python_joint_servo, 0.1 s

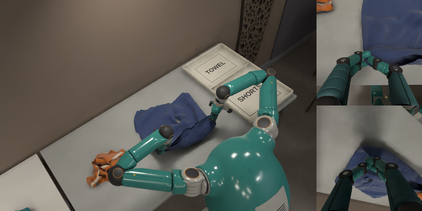R joints 103 77 -54 139 98 -90 -37, 375 -159 931, 14 9 -99, -56 83 0, 0, tips 0 -2 145, 12 -2 144, -12 8 149. L joints 103 82 -57 143 -87 91 -3, 379 191 922, 22 -1 -98, 0 -100 1, 0, tips 0 4 142, 12 -5 145, -12 -7 145. Torso joints 384. Base. Camera -383 630 2367, 55 -32 -77, -57 -82 -7
right.servo_j([1.794, 1.343, -0.943, 2.423, 1.716, -1.576, -0.640])
right.gripper.move(0.000)
right.move_thumb(0.000, -0.002, 0.145)
right.move_index(0.012, -0.002, 0.144)
right.move_middle(-0.012, 0.008, 0.149)
left.servo_j([1.800, 1.423, -0.998, 2.491, -1.519, 1.582, -0.057])
left.gripper.move(0.000)
left.move_thumb(0.000, 0.004, 0.142)
left.move_index(0.012, -0.005, 0.145)
left.move_middle(-0.012, -0.007, 0.145)
torso.move(0.384)
base.move(0.000, 0.000, 0.000)

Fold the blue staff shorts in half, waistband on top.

right.servo_j([1.807, 1.364, -0.926, 2.426, 1.721, -1.576, -0.592])
right.move_thumb(0.000, 0.023, 0.128)
right.move_index(0.012, -0.017, 0.135)
right.move_middle(-0.012, -0.019, 0.134)
left.servo_j([1.826, 1.432, -0.973, 2.486, -1.486, 1.598, -0.062])
left.move_thumb(0.000, -0.015, 0.130)
left.move_index(0.012, 0.011, 0.136)
left.move_middle(-0.012, 0.009, 0.136)
